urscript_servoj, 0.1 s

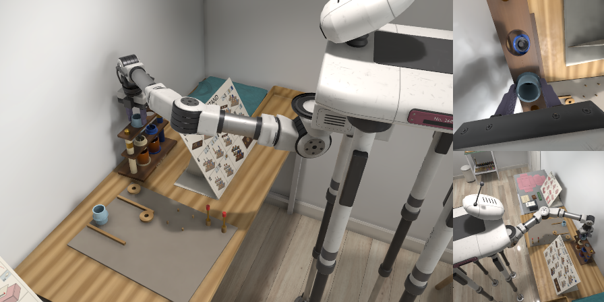R joints -21 101 97 65 77 88 55, 872 -124 225, 1 -1 -100, -99 13 -1, 46. Torso joints 685. Base. Camera 217 1004 1126, 20 -74 -64, -96 -28 1
servoj([-0.3724, 1.7605, 1.6868, 1.1297, 1.3469, 1.5384, 0.9533])
rq_move(148)
set_torso([0.685])
set_base([0.000, 0.000, 0.0000])

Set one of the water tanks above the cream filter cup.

rq_move(131)
